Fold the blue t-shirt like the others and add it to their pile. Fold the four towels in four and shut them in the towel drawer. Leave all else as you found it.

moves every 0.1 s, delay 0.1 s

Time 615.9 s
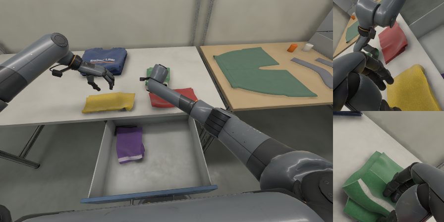C553 R486631408499598521496479598034t517521623i526571625m506572625r485571621e546589305 L423605368504600501403504474042t517482624i526424625m506424625r485424621e386558277 E495552

R502506500503500500500t500504500i499493499m500494499r500496500
R502507500504500500500t500504500i499493499m500494499r500496500
R502507500505500500500t500504500i499493499m500494499r500496500
R501506500505500500500t500504500m500495500r500496500
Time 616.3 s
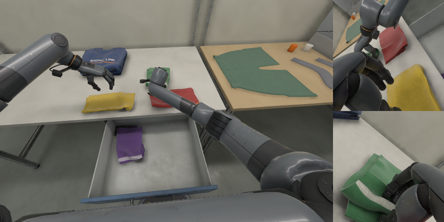C553 R486631408499596527496473596025t516524623i525565625m506566624r486566621e547591304 L424605368504600501403504474042t517482624i526424625m506424625r485424621e386558277 E495552

R501507500506500500500t501504500i500495500m500496500r500496500
R502507500506501501500t501504500i500495500m500495500r500496500
R502506500505501501500t501503501i499495500m500494500r500496500
R501507500504500500500t500503500i499493499r500496500
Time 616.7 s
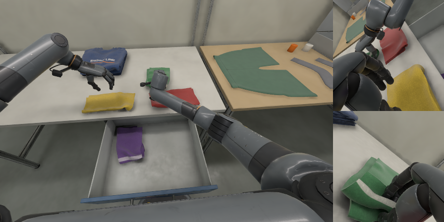C553 R486631408498594535497465594017t517528623i525562625m506563625r486562621e549594302 L424605368504600501403504474042t517482624i526424625m506424625r485424621e386558277 E495552

Rt500504500i499493499m500493499r500495500
R502507501501500500500t500505500i499493499m500493499r500495500
Ri500498499m500492499r500495500
Rt501507498i499493498m500495498r501493500
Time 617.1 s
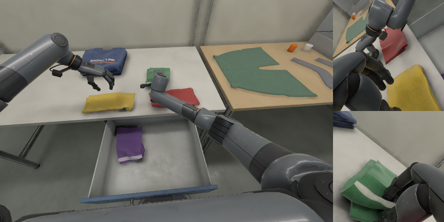C553 R486631408498593538496462593013t516530624i525559626m506560626r487557621e550594302 L424605368504600501403504474042t517482624i526424625m506424625r485424621e386558277 E495552

R502507501t503524492i499483494m500490495r501493500
R502506501t505537483i498475490m500486493
Rt506542479i498474488m500485493
Rm500486493r501491496
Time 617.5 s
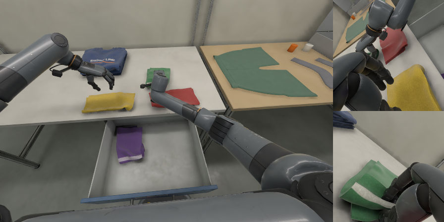C553 R486631408498593538496462593007t516533623i524556625m506557625r487553622e550594302 L424605368504600501403504474042t517482624i526424625m506424625r485424621e386558277 E495552

R502506501i498474487m500486493
Rt506541479m500485493
Ri498473487
Rt507541478
Rt507542478m500485493
Ri498473487
Rm500485492
R500501501500500500500i498472486m500484492
R501501501t507543478
R502501502499501500500
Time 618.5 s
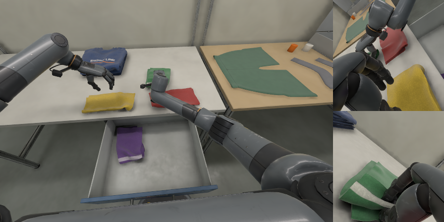C553 R486630408498592538495462592006t516532624i524555626m506555625r487550621e550594302 L424605368504600501403504474042t517482624i526424625m506424625r485424621e386558277 E495552

R502497502
R502492501
R502488502501500500500i498472486
R501486502
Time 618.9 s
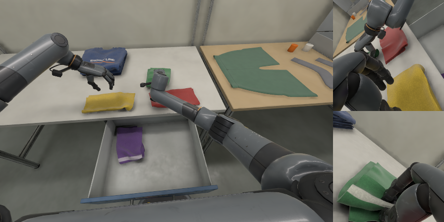C553 R487628408498593537496463593006t516533624i524555626m506555625r487549621e551593302 L424605368504600501403504474042t517482624i526424625m506424625r485424621e386558277 E495552

R500485501501500500500
R499485500501500500500t507544477
R500486501
R500486502501500500500
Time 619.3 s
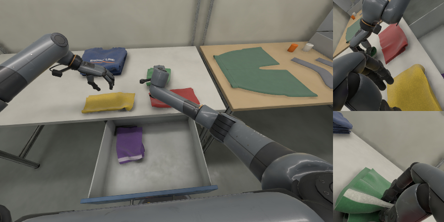C553 R486622409498592539496461592006t516532624i524555626m506555625r487549621e551592303 L424605368504600501403504474042t517482624i526424625m506424625r485424621e386558277 E495552

R500487501
R500488501
R500491501
R500493500
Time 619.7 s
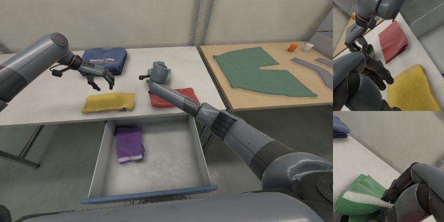C553 R486616409498592539496461592006t516533624i524555626m506555625r487549621e551591304 L424605368504600501403504474042t517482624i526424625m506424625r485424621e386558277 E495552

hold
hold
hold
hold
R500494501
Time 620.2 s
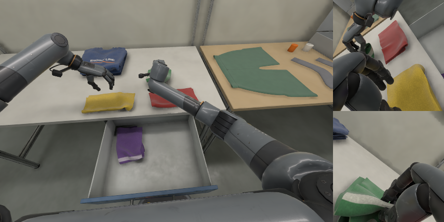C553 R486615409498592539496461592006t516533624i524555626m506555625r487549621e552591304 L424605368504600501403504474042t517482624i526424625m506424625r485424621e386558277 E495552

R500488501500499500500
R499481501
R499476501e501490507
R499471501499500500500
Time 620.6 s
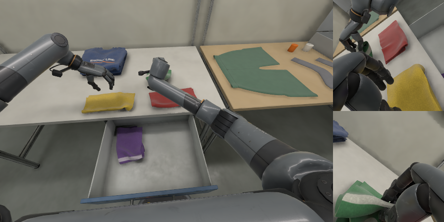C553 R486609410498592539495461592006t516533624i524555626m506555625r487549621e552588306 L424605368504600501403504474042t517482624i526424625m506424625r485424621e386558276 E495552

R500469500
R501468499498499499500
R501468497496499499500i498471486
R502467491495500500500
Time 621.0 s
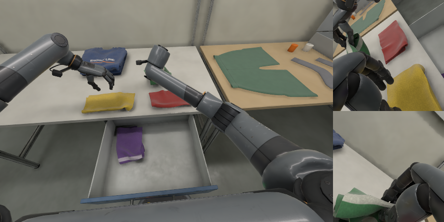C553 R486596410498593537494463593006t516533624i524555626m506555625r487548620e551583309 L424605368504600501403504474042t517482624i526424625m506424625r485424621e386558277 E495552

R504469486495500500500m500484492
R504476483495500499500
R504484481495500499500t507545477e506496502
R505489479495500500500
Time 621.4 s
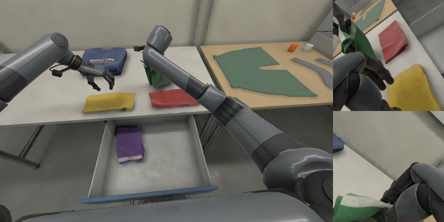C553 R487584403499595530494470595006t516532624i524554626m506554625r487548620e553580310 L424605368504600501403504474042t517482624i526424625m506424625r485424621e386558277 E495552

R506493476494499500500i498472486
R506495472494499499500
R506495470494499499500t507546476
R506496468494499500500i498472486
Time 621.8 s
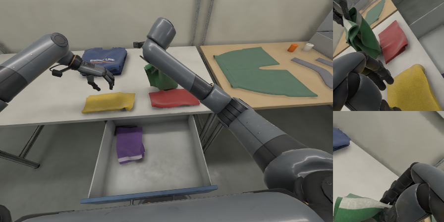C553 R490581392499597523493477597006t516531624i524553626m506554625r487548620e557583308 L424605368504600501403504474042t517482624i526424625m506424625r485424621e386558276 E495552

R507497467494499500500m500485492
R507498466494499499500
R506498467494500499500e506506496
R505499468494500499500
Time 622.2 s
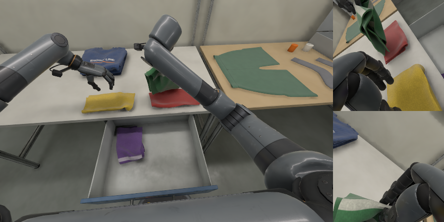C553 R493580377499599515491485598005t516531624i524553626m506553625r487547620e560587306 L424605368504600501403504474042t517482624i526424625m506424625r485424621e386558277 E495552

R505501469494500499500
R504502470495500500500
R504502470495500500500
R504504470495500499500
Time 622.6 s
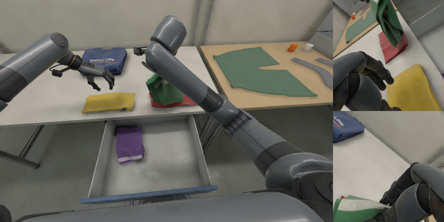C553 R495581363499600508491492599005t516531624i524553626m506553625r487547620e561591303 L424605368504600501403504474042t517482624i526424625m506424625r485424621e386558277 E495552

R504506470495500499500
R503506470495500499500e508504496
R503507470495500500500i498473486e523491502
R503507473495500500500e530483506
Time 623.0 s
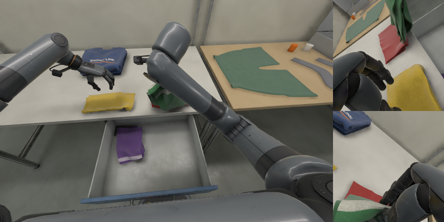C553 R497583350500600502491498600005t516531624i524552625m506553625r487547620e566593301 L424605368504600501403504474042t517482624i526424625m506424625r485424621e386558277 E495552

R503507476495500499500e526483506
R502506481e517488503
R501504487497500500500e511493501
R500502493e506496501
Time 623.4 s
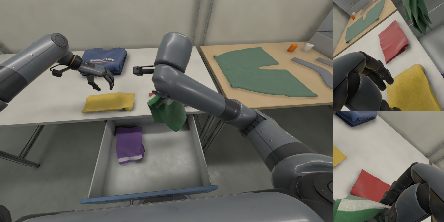C553 R498586340501600497491503600005t516530624i524552625m506553625r487547620e574587303 L423605368504600501403504474042t517482624i526424625m506424625r485424621e386558277 E495552

hold
hold
Rm500486493
hold
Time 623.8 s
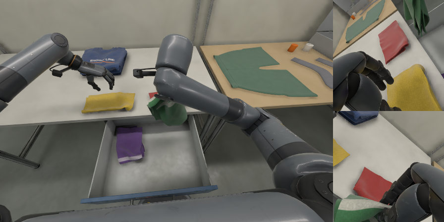C553 R498586339501600495491505599005t516530625i524552625m506553625r487547620e575587303 L424605368504600501403504474042t517482624i526424625m506424625r485424621e386558276 E495552

hold
hold
hold
hold
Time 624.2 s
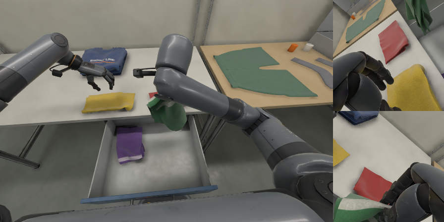C553 R498586339501600495491505599005t516530625i524552625m506552625r487547620e575587303 L424605368504600501403504474042t517482624i526424625m506424625r485424621e386558277 E495552

hold
hold
hold
hold
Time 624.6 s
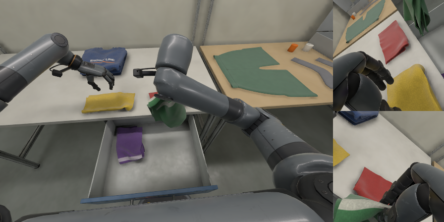C553 R498586339501600495491505599005t516530625i524552625m506552625r487547620e575587303 L424605368504600501403504474042t517482624i526424625m506424625r485424621e386558277 E495552

hold
hold
hold
hold
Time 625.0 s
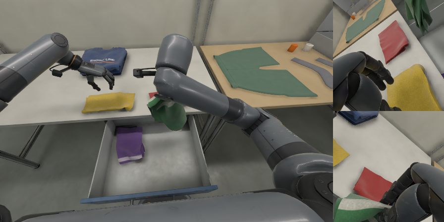C553 R498586339501600495491505599005t516530625i524552625m506552625r487547620e575587303 L424605368504600501403504474042t517482624i526424625m506424625r485424621e386558277 E495552

hold
hold
hold
hold
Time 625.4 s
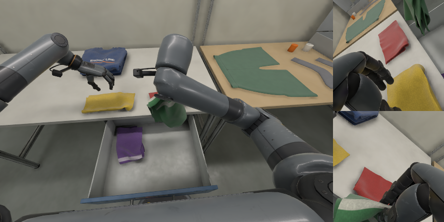C553 R498586339501600495491505599005t516530625i524552625m506552625r487547620e575587303 L424605368504600501403504474042t517482624i526424625m506424625r485424621e386558277 E495552

hold
hold
hold
hold
